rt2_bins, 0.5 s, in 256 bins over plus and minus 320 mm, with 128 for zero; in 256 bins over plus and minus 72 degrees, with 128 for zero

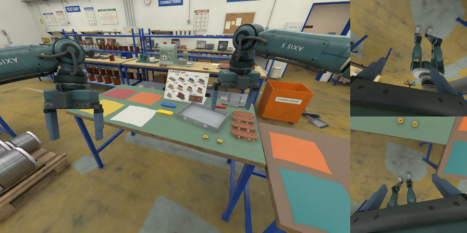R 534 -197 1222, 0 0 -100, 0 -100 0, 110. L 391 265 1207, -42 0 -91, 0 -100 0, 110. Base. Head 0 33. Camera 116 -1 1445, 84 0 -54, 0 -100 0

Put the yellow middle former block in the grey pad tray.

0 128 128 128 128 128 128 0 128 128 128 128 128 128 0 147 145 123 128 128
